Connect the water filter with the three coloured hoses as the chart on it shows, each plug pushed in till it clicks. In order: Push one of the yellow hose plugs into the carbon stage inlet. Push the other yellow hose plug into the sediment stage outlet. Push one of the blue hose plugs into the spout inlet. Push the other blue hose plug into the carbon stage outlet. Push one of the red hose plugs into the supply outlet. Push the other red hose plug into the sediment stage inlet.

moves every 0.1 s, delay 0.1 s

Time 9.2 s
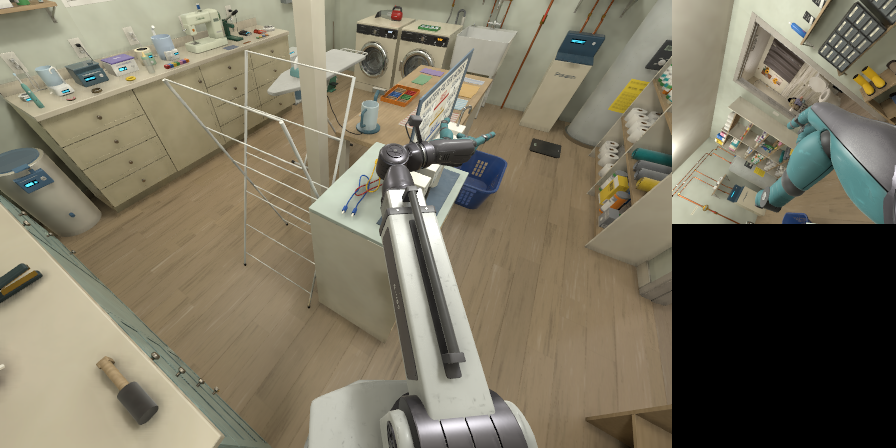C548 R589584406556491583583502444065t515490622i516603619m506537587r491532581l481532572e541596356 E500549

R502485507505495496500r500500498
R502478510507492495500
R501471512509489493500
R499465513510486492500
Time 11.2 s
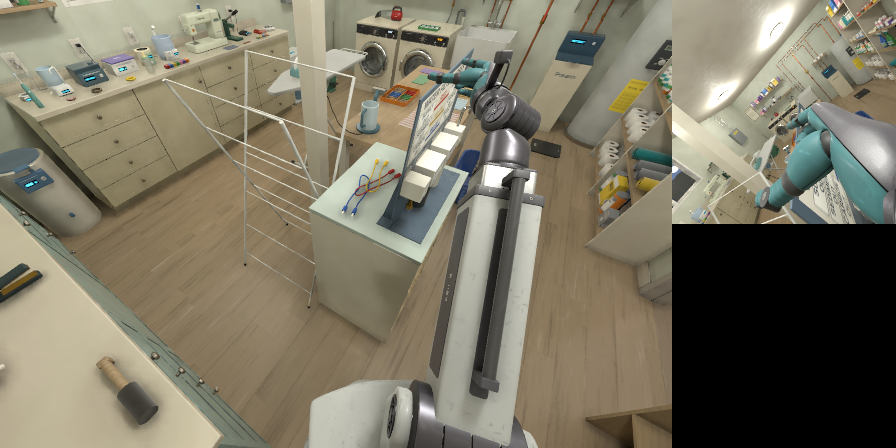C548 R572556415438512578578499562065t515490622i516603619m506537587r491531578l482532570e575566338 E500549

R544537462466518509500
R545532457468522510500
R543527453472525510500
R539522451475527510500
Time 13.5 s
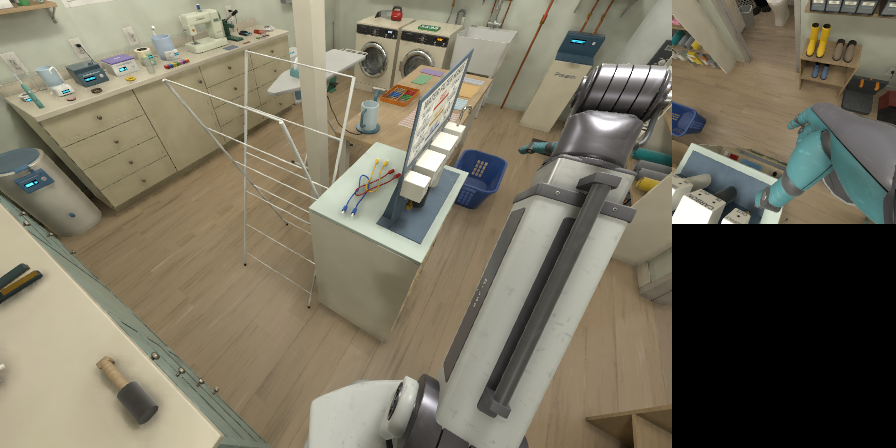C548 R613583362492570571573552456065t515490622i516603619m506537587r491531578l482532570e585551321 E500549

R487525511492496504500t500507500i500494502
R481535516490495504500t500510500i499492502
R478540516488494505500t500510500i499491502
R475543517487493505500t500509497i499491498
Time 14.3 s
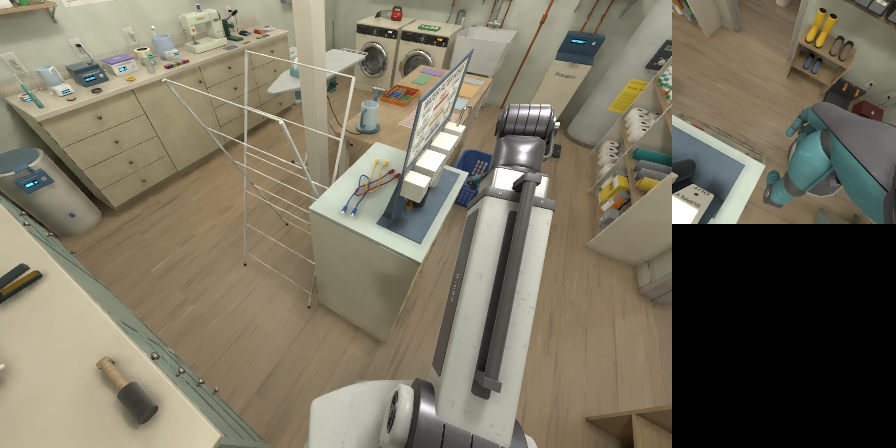C548 R596613372475585546575547453033t515512611i515583613m506537587r491531578l482532570e579568338 E500549

R472544511489493503500t501509495i502490495
R472544509490493503500i501491499
R471544507490493503500t501504498
R471544505490493503500t501504499
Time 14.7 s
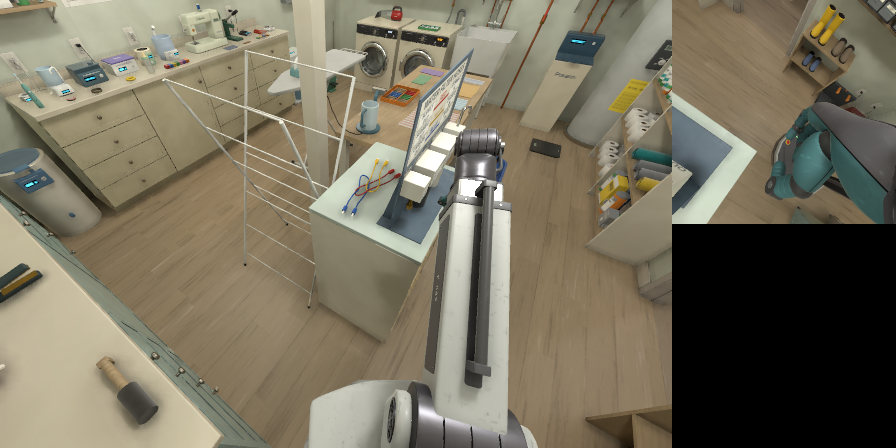C548 R583633375468590529578543455017t516522605i517571606m506536587r491531578l482532570e572582347 E500549

R470544503490493503500t500501500
R470544501490493503500t500503499i501495498m500499499r500500498l501500499
R470544499491493503500t500500499i500500499m501500500r500500499l500500501
R470543497491493502500t500501500i500501500m500501500
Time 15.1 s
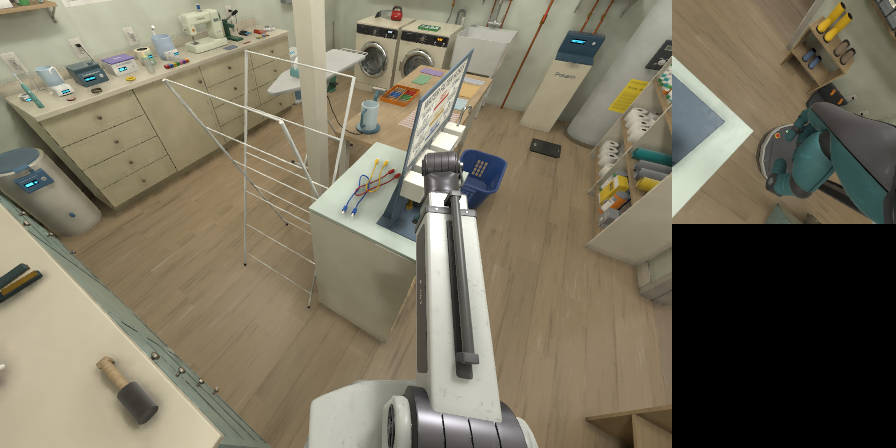C548 R570652375462592512581539457012t517525604i518568605m506536586r491531578l482532570e563597353 E500549

R470543495492493502500m500501501
R471541495493493502500
R473538494494494502500l501501500
R478532494496495502500
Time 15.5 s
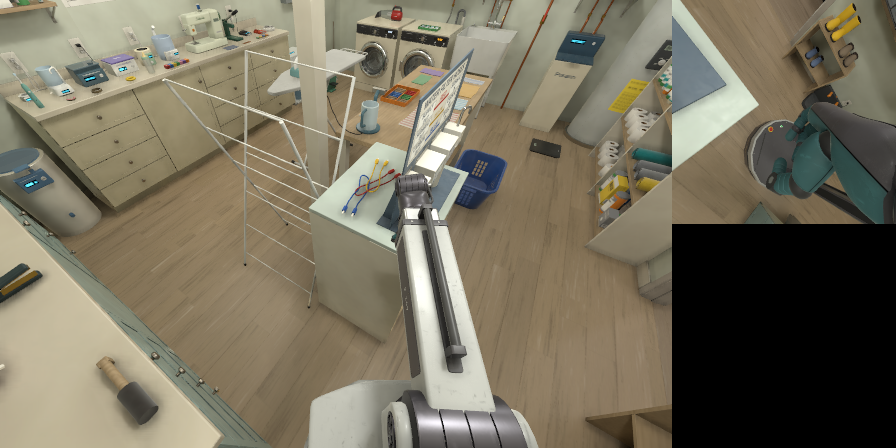C548 R557670372460591498585536461013t517525604i517570605m506537587r491531578l481532571e553612356 E500549

R482526495497496502500
R490515497498497501500
hold
hold
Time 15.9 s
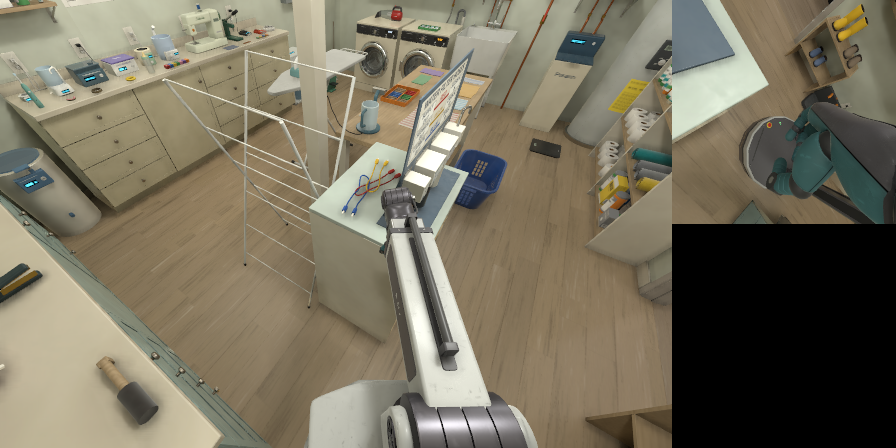C548 R551679370459591492586536464013t517525604i517570605m506537587r492531578l482532570e547621356 E500549

hold
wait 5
B503501500
B510505502
B520510504
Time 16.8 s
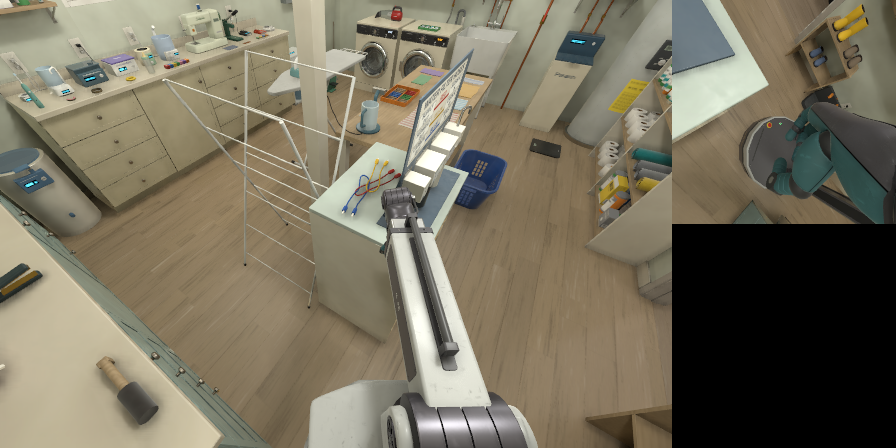C548 R551678370458591492586536464013t517525604i517570605m506537587r492531578l482532570e547621357 E500549

R500501503500500500500 B531515505
B541519506
B549523507
B554526509
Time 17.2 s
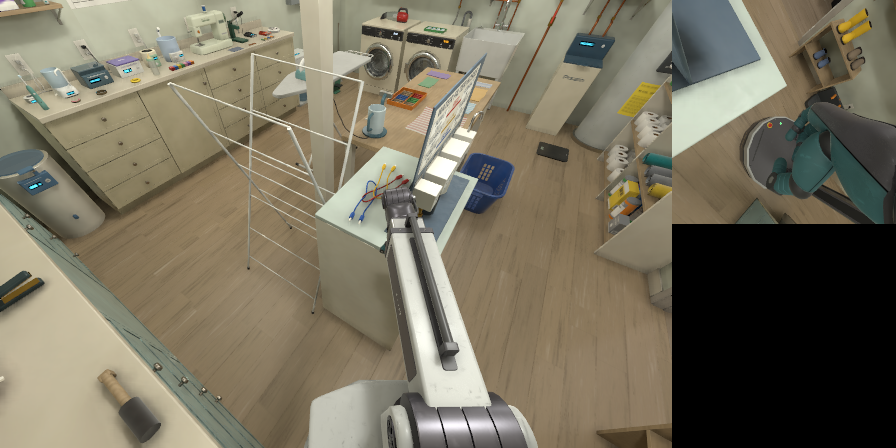C548 R551678371458590492586537464013t517525604i517570605m506537587r492531578l482532570e547621357 E500549

B559528510
B560529510
B560529509
B557527509
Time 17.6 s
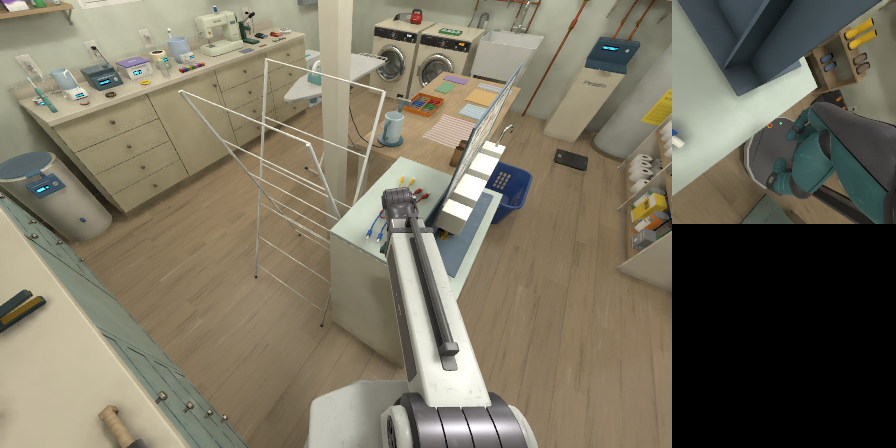C548 R551678370458591492586537464013t517525604i517570605m506537587r492531578l482532570e547621356 E500549

B553525508
B546522507
B537518506
B527513505
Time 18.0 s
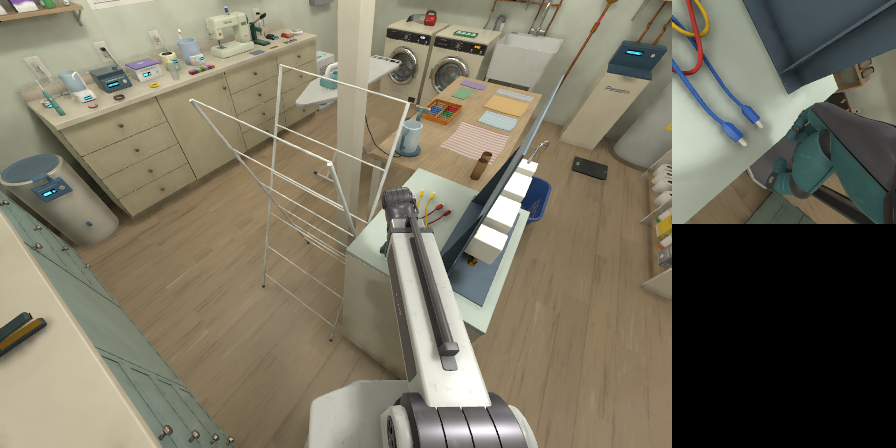C548 R551679369458591492586536464013t517525604i517570605m506537587r492531578l482532570e548621355 E500549

B517507503
hold
hold
hold
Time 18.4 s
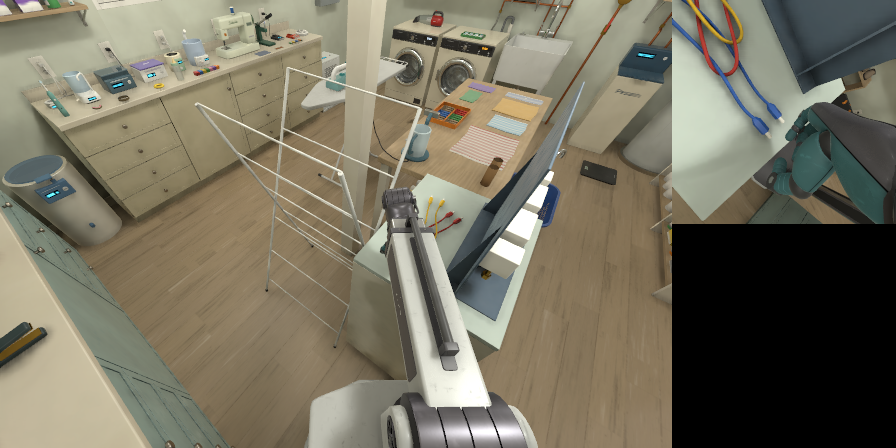C548 R551679370458591492586536464013t517525604i517570605m506537587r492531578l482532570e548621355 E500549

hold
hold
hold
hold
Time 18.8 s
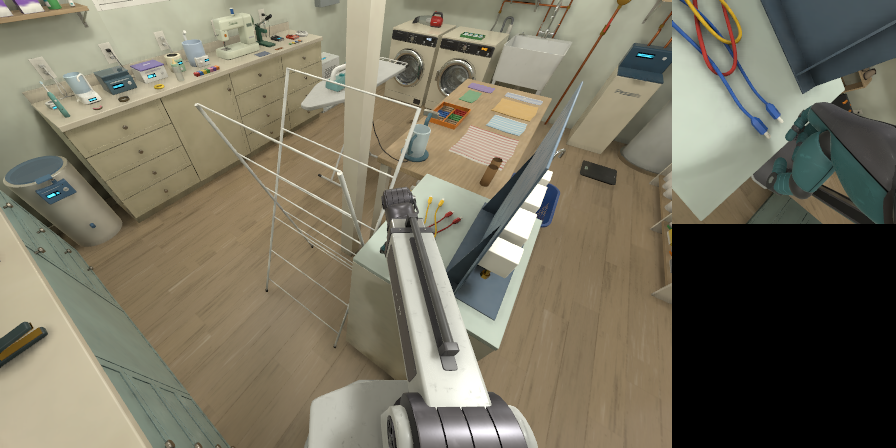C548 R551678370458591492586537464013t517525604i517570605m506537587r492531578l482532570e548621356 E500549

R507499510501500499500
R515498521503500497500
R521496530504500496500
R524495534505500496500
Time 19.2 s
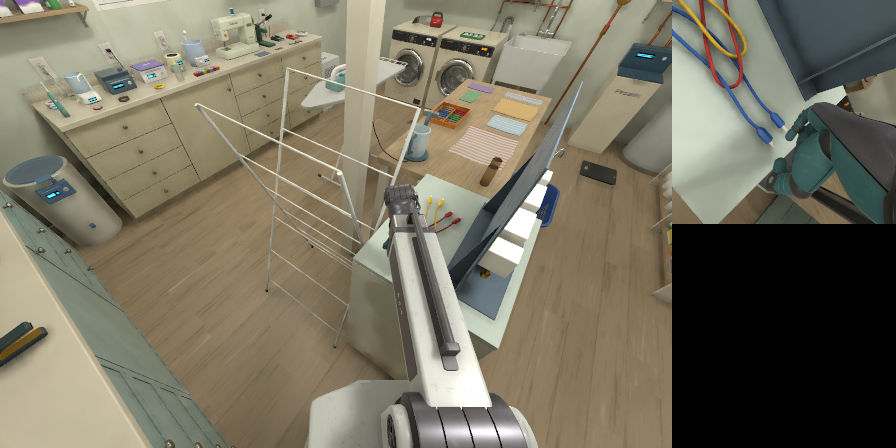C548 R555678375461592495587535465013t517525604i517570605m506537587r492531578l482532570e549621359 E500549

R526495537506500496500
R527495537506500495500
R525495535505500495500
R523496532505500496500
